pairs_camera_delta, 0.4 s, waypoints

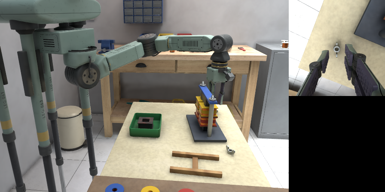R 308 22 1044, 1 94 34, -94 12 -32, 32. Base. Camera 429, -1 -94 -33

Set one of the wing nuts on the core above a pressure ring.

position x=+0 y=+29 z=+10 rotation rx=+0.0 ry=-0.4 rz=-0.2 | base forward=+0 left=+0 turn_left=+0.0
